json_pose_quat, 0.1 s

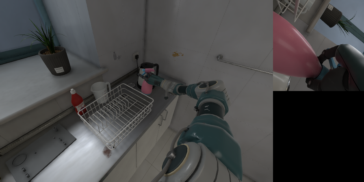R 518 -717 231, 78 -62 -1, 62 78 9, 51, tips 27 37 124, 26 72 126, 2 133 121, -10 40 66, -21 39 59. Base. Head -50 40. Camera 107 -74 717, 49 -58 -65, -77 -64 0
{"arm": {"position": [0.518, -0.717, 0.231], "rotation": [0.676, 0.264, 0.658, -0.200], "gripper": 0.051, "thumb": [0.027, 0.037, 0.124], "index": [0.026, 0.072, 0.126], "middle": [0.002, 0.133, 0.121], "ring": [-0.010, 0.040, 0.066], "little": [-0.021, 0.039, 0.059]}, "base": [0.000, 0.000, 0.000], "head": [-0.874, 0.697]}

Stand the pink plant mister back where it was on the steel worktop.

{"arm": {"position": [0.503, -0.718, 0.195], "rotation": [0.639, 0.262, 0.692, -0.209], "gripper": 0.036, "thumb": [0.027, 0.055, 0.117], "index": [0.023, 0.055, 0.122]}, "head": [-0.872, 0.697]}
